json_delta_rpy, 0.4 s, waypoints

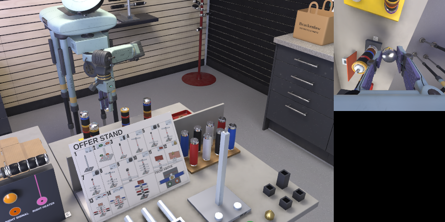R 745 -136 169, 0 0 -100, -96 -26 0, 36. Base. Camera 2045 -603 918, -74 45 -50, 53 85 -1

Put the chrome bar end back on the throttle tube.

{"arm": {"position": {"x": 12.5, "y": 10.8, "z": 21.4}, "rotation": {"roll": -0.3, "pitch": 0.0, "yaw": 48.2}, "grip": 0.24}, "base": {"forward": 0.0, "left": 0.1, "turn_left": 0.0}}
